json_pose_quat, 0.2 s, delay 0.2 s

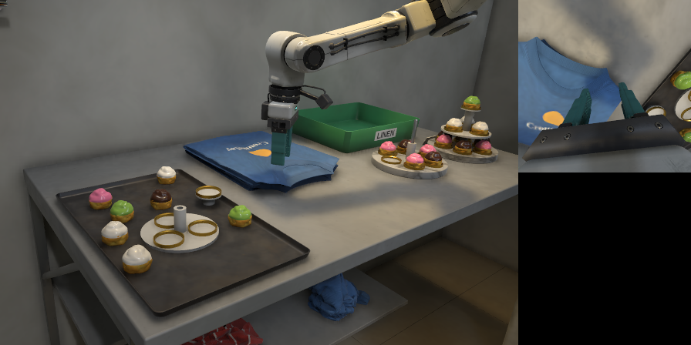R 733 -61 89, 0 -1 -100, -40 92 0, 51. Base. Camera 196 719 410, 57 -74 -36, -78 -62 5
{"arm": {"position": [0.733, -0.061, 0.089], "rotation": [0.001, 0.205, -0.979, 0.003], "gripper": 0.051}, "base": [0.000, 0.000, 0.000]}

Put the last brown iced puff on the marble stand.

{"arm": {"position": [0.791, 0.048, 0.086], "rotation": [-0.001, 0.206, -0.979, 0.002]}}
